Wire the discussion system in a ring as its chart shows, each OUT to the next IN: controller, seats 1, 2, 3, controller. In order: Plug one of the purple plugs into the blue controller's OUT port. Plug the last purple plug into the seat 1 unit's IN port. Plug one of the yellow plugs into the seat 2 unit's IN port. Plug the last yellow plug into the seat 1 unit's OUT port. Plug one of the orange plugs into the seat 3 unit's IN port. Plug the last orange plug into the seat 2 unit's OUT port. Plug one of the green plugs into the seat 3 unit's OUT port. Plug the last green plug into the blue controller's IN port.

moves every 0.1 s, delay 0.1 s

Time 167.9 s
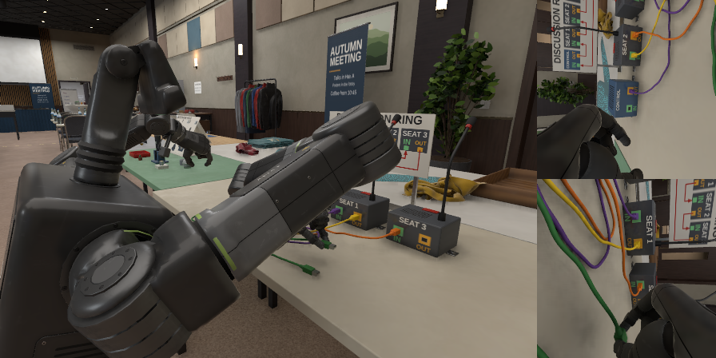C514 R532578412559570461561493579003t514534624i517558626m506545563r490542556l478541551e531514352 L441551505488575565402500481019t515477624i516430625m506457574r490460566l479461560e353546472

R520497494500482501500t502515495
R521497494500480501500
R522498494500479501500t502518494i502483493
R522498495500479500500t503521493i503480492r500501500
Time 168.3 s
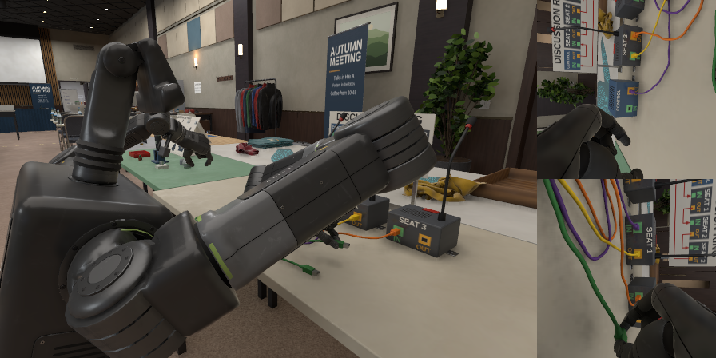C514 R540578411567571476540493592003t514534624i516558625m506545563r490543556l478542551e537513338 L441550505488575565402500481019t515477624i516430625m506457574r490460566l479461560e353546472

R522498495500479500500t504524491i504477490
R522498494500479500500t504527489i505475488e510507455
R522498494500479500500t505529487i505472486e508507454
R522497494500479500500t505530487i506471485
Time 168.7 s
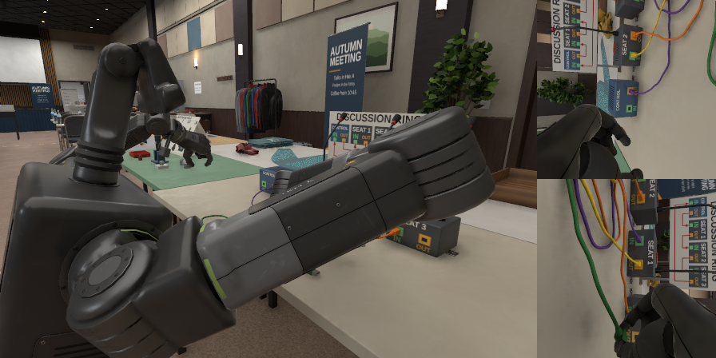C514 R548577411571570492517494598002t513534624i516558625m506545563r490543556l478542551e541515325 L441551505488575565402500481019t515477624i516430625m506457574r490460566l479461560e353546472

R522497494500479501500
R523497494500479501500
R524498494500479501500
R523498494500479500500
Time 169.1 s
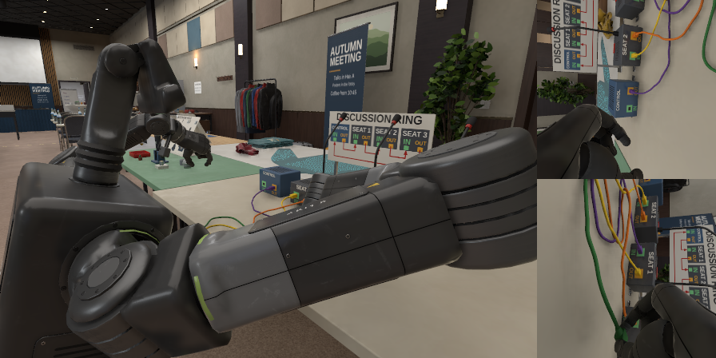C514 R557577410569571513486495599002t513534624i516558625m506545563r490543556l478542551e543520306 L441550505488575565402500481019t515477624i516430625m506457574r490460566l479461560e353546472

R523498494500479500500
R522498494500480500500e495497482
R521498495500481501500e495494490
R519498496499483501500e497496495
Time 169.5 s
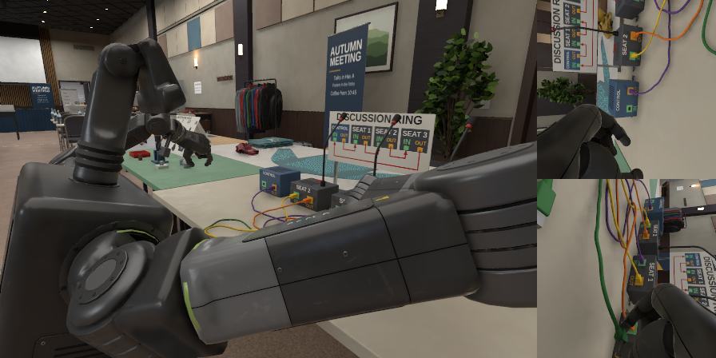C514 R565577409563571530461495592002t513534624i516558625m506545563r490543556l478542551e541519298 L441550505488575565402500481019t515477624i516430625m506457574r490460566l479461560e353546472

R517497497500486500500t504526489i505475488r500500499l500500499e499500496
R514496498500488499500t503518494i503483493m500501499e505516496
R514498498500488500500t503514496i503486495e510532494
R520500499500485500500
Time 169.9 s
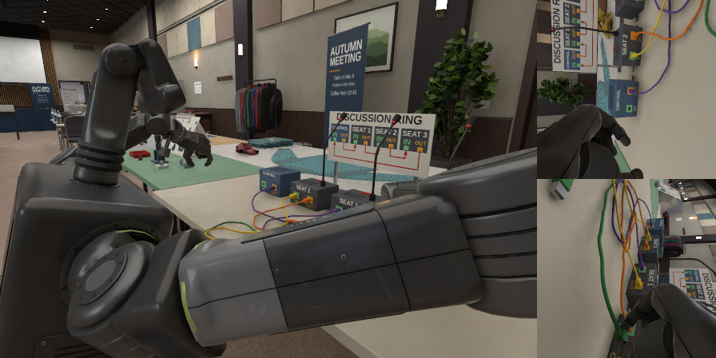C514 R571576408558571539448495585002t513534624i516558625m506545562r490543555l478542550e541520296 L441551505488575565402500481019t515477624i516430625m506457574r490460566l479461560e353546472

R527502501500483500500
R532505508501485500500t502518494i502483493m500500501
R532508514501489500500t502521492i502480491
R527509516t502518494i502482493
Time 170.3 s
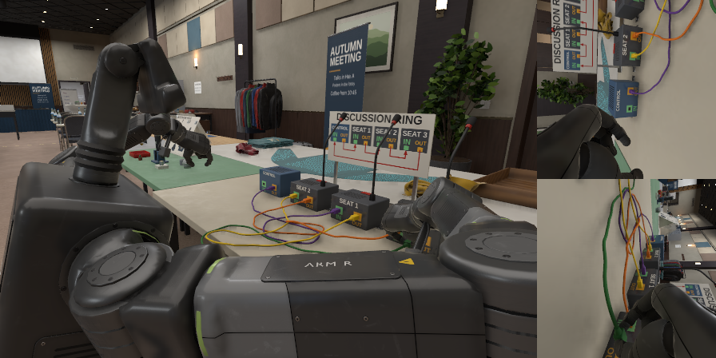C514 R583578412548572550432495573003t513534624i516558625m506546562r490543555l478542550e547538300 L441550505488575565402500481019t515477624i516430625m506457574r490460566l479461560e353546472

R520507513500497500500t502514495i502486495
R511503508
R504500502500500499500
R500499499
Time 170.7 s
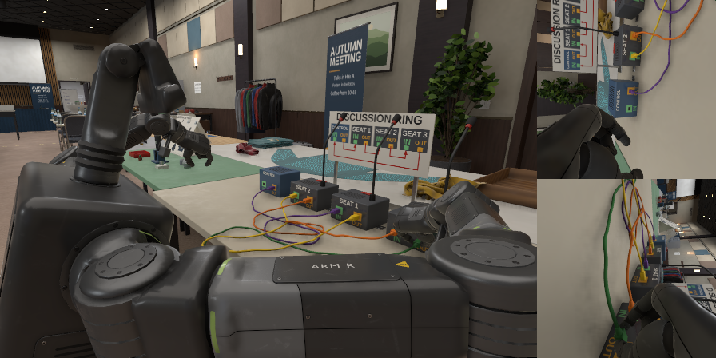C514 R588580415547572551430494571003t513534624i516558625m506546563r490543555l478542550e548542307 L441550505488575565402500481019t515477624i516430625m506457574r490460566l479461560e353546472

hold
hold
hold
hold
hold
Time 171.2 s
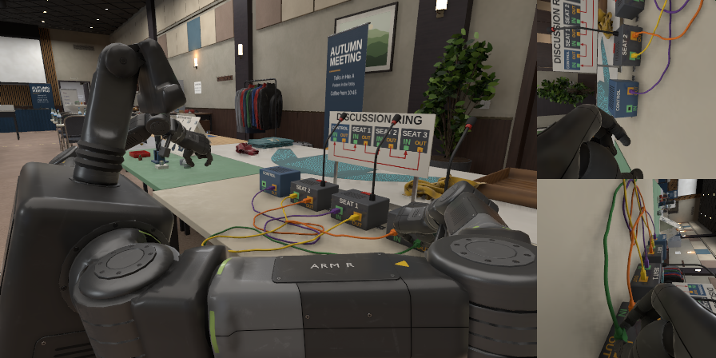C514 R588580415548571551431495572003t513534624i516558625m506546563r490543555l478542550e548542306 L441550505488575565402500481019t515477624i516430625m506457574r490460566l479461560e353546472

hold
hold
hold
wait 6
R500499500501501501500
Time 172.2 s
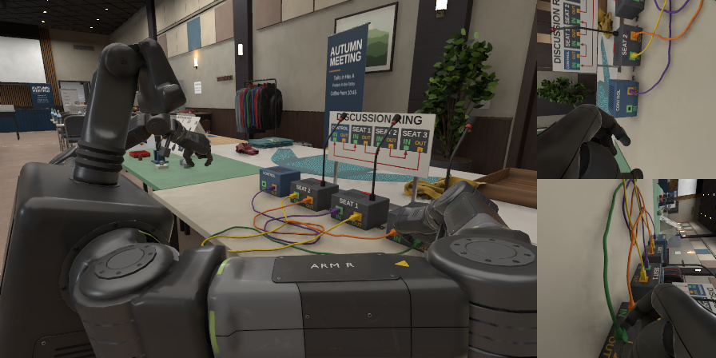C514 R588580415548571551431495572003t513534624i516559625m506546563r490543555l478542550e548542306 L441550505488575565402500481019t515477624i516430625m506457574r490460566l479461560e353546472

R500499500501502502500
R501499501501504503500
R501499501501504503500
R501499501501504502500
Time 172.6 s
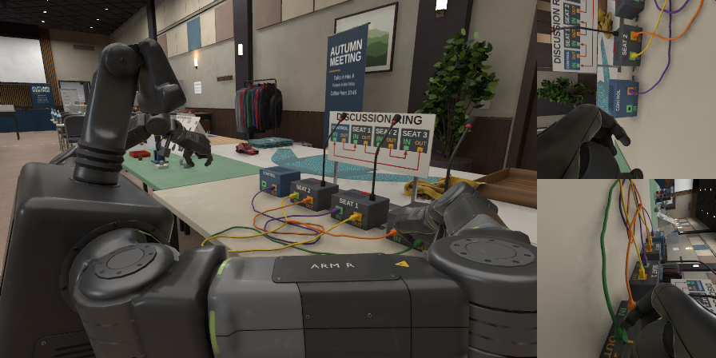C514 R588580416548572550434492575003t513534624i516559625m506546563r490543555l478542550e548542307 L441550505488575565402500481019t515477624i516430625m506457574r490460566l479461560e353546472

R500500501502504502500e500497501
R500499501502504502500
R501499501501504502500
R502499502
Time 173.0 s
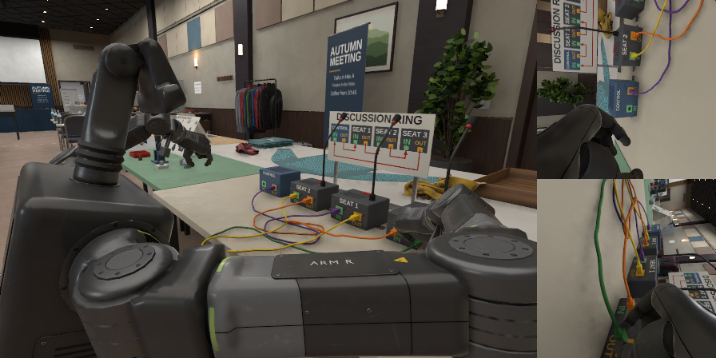C514 R589580417548573549438489578003t513534624i516558625m506546563r490543555l478542550e548540307 L441550505488575565402500481019t515477624i516430625m506457574r490460566l479461560e353546472

R502500503500501501500
R502500503
R503499502
R504499502
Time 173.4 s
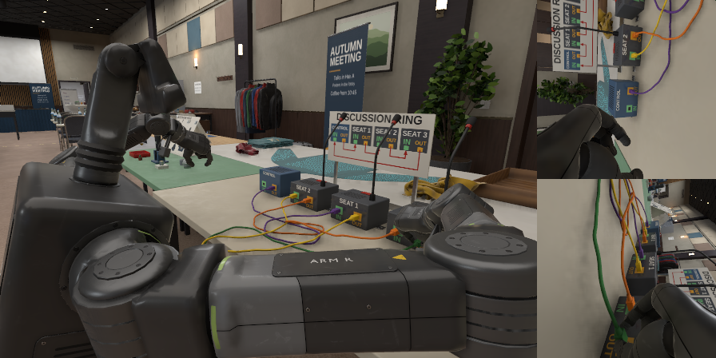C514 R590581418548573548439488578003t513534624i516559625m506546563r490543555l478542550e548541308 L441550505488575565402500481019t515477624i516430625m506457574r490460566l479461560e353546472

R504499502
R503499502t503515495i503483493
Rt502518494i503480492
Rt503521492i504477490
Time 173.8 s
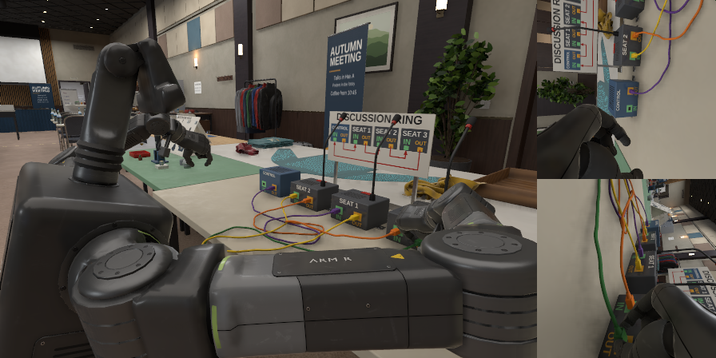C514 R591581419548573548439488578003t514534624i517558625m506546563r490543555l478542550e548541310 L441550505488575565402500481019t515477624i516430625m506457574r490460566l479461560e353546472

Rt503525491i504475489
R501499499t503527489i505473487
Rt504530487i506470485
hold
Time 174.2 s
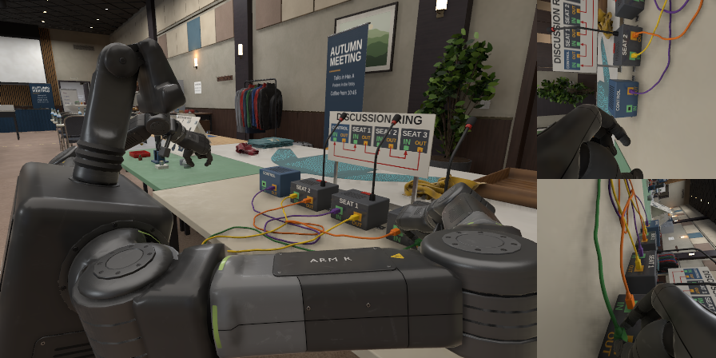C514 R591581419548573548439488578002t514534624i516558625m506546563r490543555l478542550e548541310 L441550505488575565402500481019t515477624i516430625m506457574r490460566l479461560e353546472

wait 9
R502499501
R504499502t504534484i506466481
R506499504t505535483i507465480
R507499505500500500500t504535483i507465479
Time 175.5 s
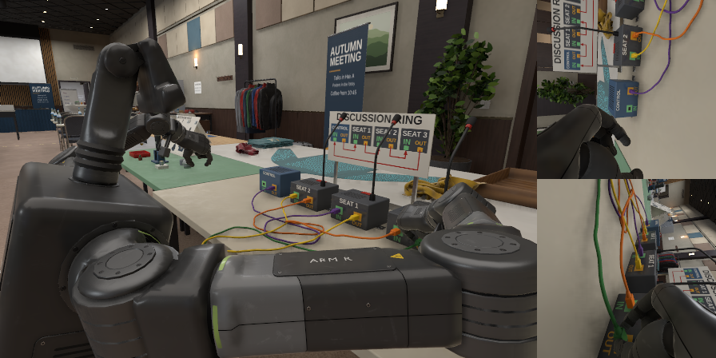C514 R591581419548574548439488578002t514535624i516558625m506546563r490543555l478542550e548541310 L441550505488575565402500481019t515477624i516430625m506457574r490460566l479461560e353546472

R509499505
R509500505
R508499504
R507500503t505537482i507466481
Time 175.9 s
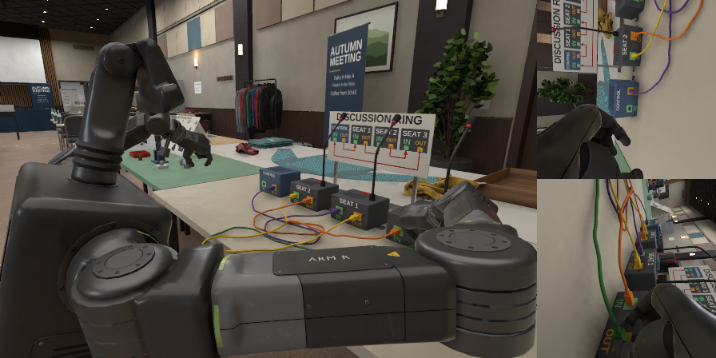C514 R592580420547574548438488578002t515534624i516557625m506546563r490543555l478542550e549542313 L441550505488575565402500482019t515477624i516430625m506457574r490460566l479461560e353546472

R504500501
R501500500
R501500500
hold
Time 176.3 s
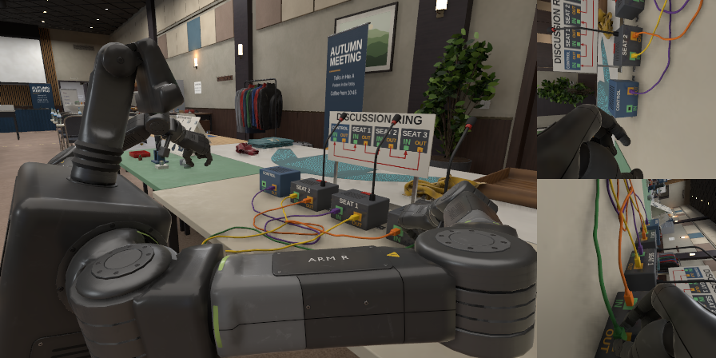C514 R592580420547574548439489578002t515534624i516557625m506546563r490543555l478542550e549542312 L441550505488575565402500481019t515477624i516430625m506457574r490460566l479461560e353546472

hold
R500499499
R498499498
R498499498
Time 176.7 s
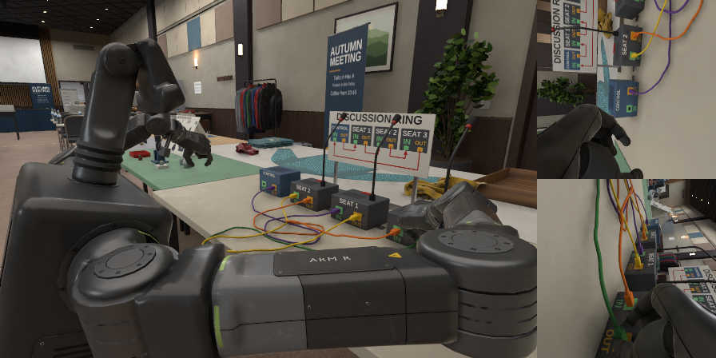C514 R592580420547574548439489578002t514535624i516558625m506546563r490543555l478542550e549542312 L441550505488575565402500481019t515477624i516430625m506457574r490460566l479461560e353546472

R498499498t504529488i505473487
Rt502510497i502490497
Rt501499500i500501500
hold
Rt500498500i499502500
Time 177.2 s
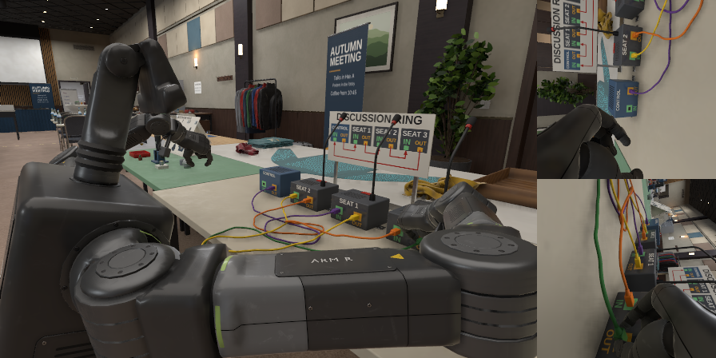C514 R592580420548573548439488578004t514533624i516559626m506546563r490543555l478542550e549542311 L441550505488575565402500481019t515477624i516430625m506457574r490460566l479461560e353546472

Rt501498500
Rt501495500i500505500m500499502r500499502l500499501
Rt501491500i500510500m500497504r500497503l501497503
Rm500499504r500499505l501499504
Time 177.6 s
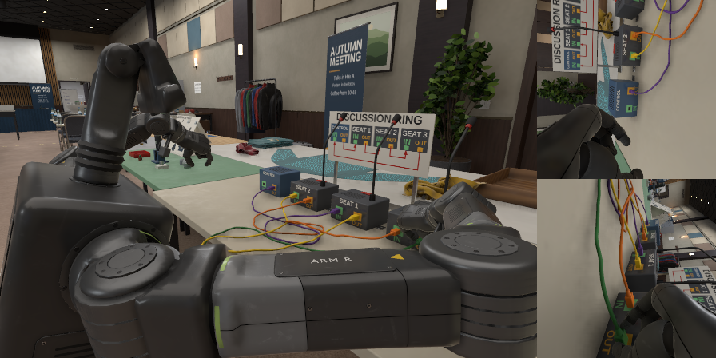C514 R592581419548574548439488578012t515527625i516564626m506544565r490542557l478541551e549542311 L441550505488575565402500481019t515477624i516430625m506457574r490460566l479461560e353546472

Rt500496500i499506500m500499507r500499504l501498506
Rm500500506r500499507
Rm500500503r500499505l500500503
R499497499m500500502r500500504l500500502
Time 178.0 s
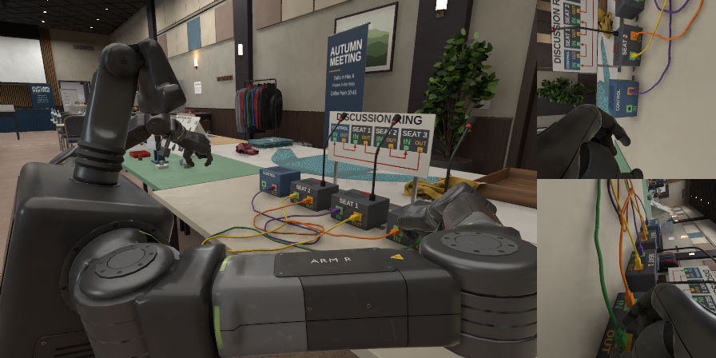C514 R592581419548574548439488578019t515523625i515571626m506543571r490540563l478539557e549542311 L441550505488575565402500481019t515477624i516430625m506457574r490460566l479461560e353546472

R496488496m500500502r500500502
R490478492500502500500l500500502e497481490
R479471485499507500500m500500502l501500501
R468472481499512500500
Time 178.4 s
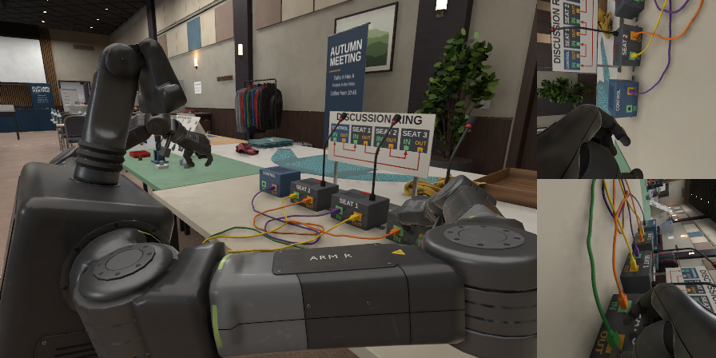C514 R590576418548574547440489579018t515523625i515571626m506543573r490540566l478539559e548539309 L441550505488575565402500481019t515477624i516430625m506457574r490460566l479461560e353546472

R463481482499515499500
R465490488500514499500
R467496493500513499500e476439502
R473498495500511500500e473437513
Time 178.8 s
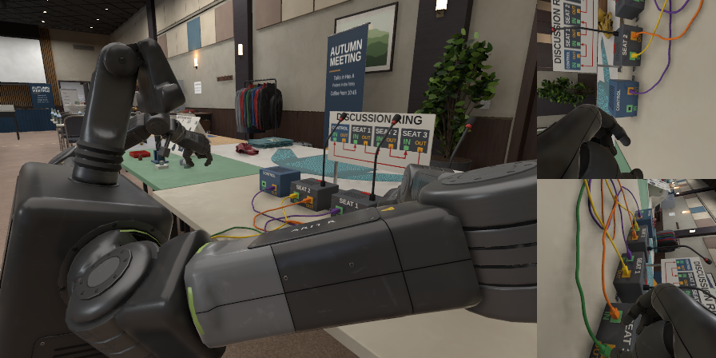C514 R577569412557573537455490589018t515523625i515571626m506543574r490540566l479539559e543523300 L441550505488575565402500481019t515477624i516430625m506457574r490460566l479461560e353546472

R478499494499509500500e473446516
R483500494499508501500e483469511
R484501495499507500500e494491502
R485499497500507500500
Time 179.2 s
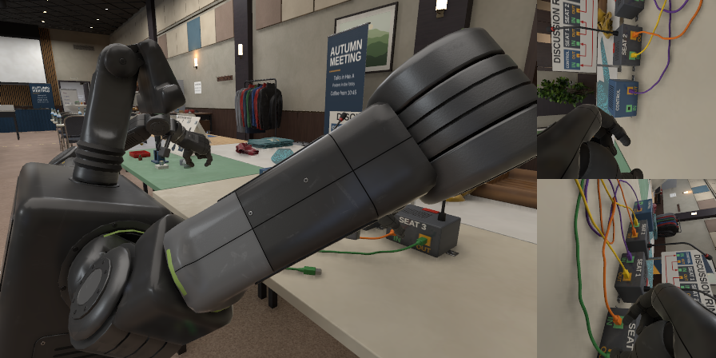C514 R568569410561573529466491594018t515523625i515571626m506543574r490540566l479539559e533503304 L441550505488575565402500481019t515477624i516430625m506457574r490460566l479461560e353546472

R485499497500507500500
R481499496500508500500e511521491
R468500495500513499500e515527494
R457499493500518498500e516528504
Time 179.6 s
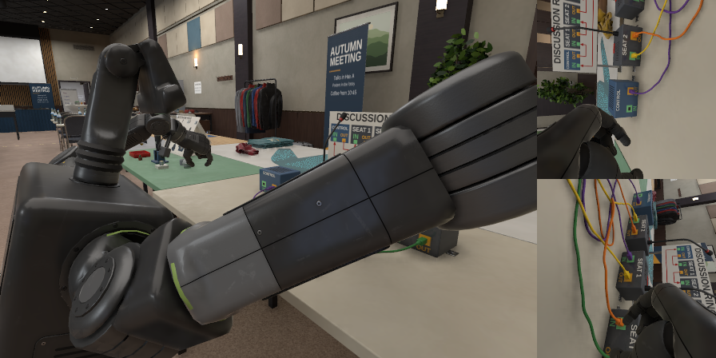C514 R561570408565573522477492597018t515523625i515571626m506543574r490540566l479539559e537510300 L441550505488575565402500481019t515477624i516430625m506457574r490460566l479461560e353546472

R451498492500521497500e511513518
R448500491499521498500e503495533
R446503490499519498500e496483544
R443508488499517499500e492480551
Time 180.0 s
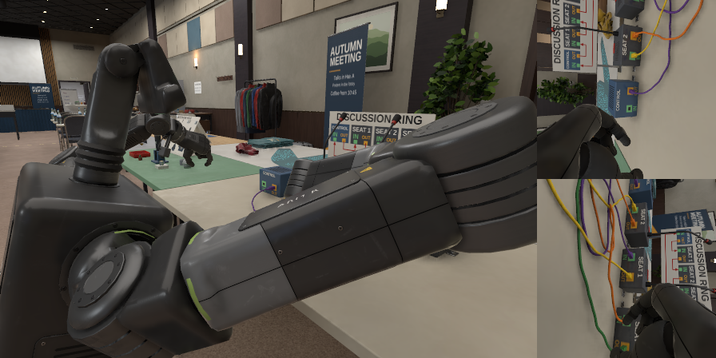C514 R542570405570572504502492600018t515523625i515571626m506543574r490540566l479539559e539511310 L441550505488575565402500481019t515477624i516430625m506457574r490460566l479461560e353546472

R446514487499512499500e491485551
R453516487499508499500e491489547
R464516489e492494538
R475510492
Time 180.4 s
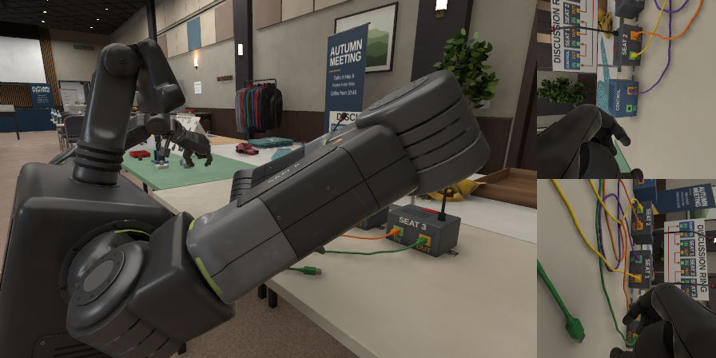C514 R525575401571571496514492599018t515523625i515571626m506543574r490540566l479539559e537508323 L441551505488575565402500481019t515477624i516430625m506457574r490460566l479461560e353546472

R488506495
hold
hold
hold
